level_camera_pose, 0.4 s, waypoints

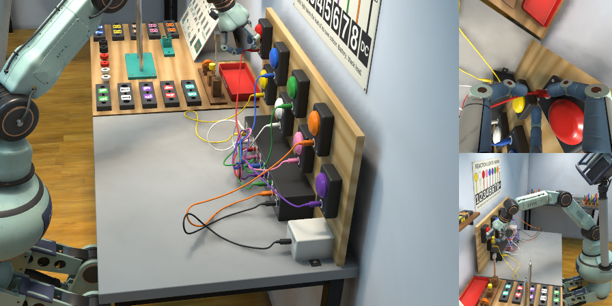R 84 750 1838, 47 88 9, 86 -47 17, 36, tips 0 -23 133, 24 15 130, -23 15 130. Base. Camera 988, 2 52 86, 100 -4 0
R521687710547588509586453517036t500500500i500500500m500500500 B500500500

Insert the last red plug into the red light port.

R514677708547588509586453517030i496497503m503498502
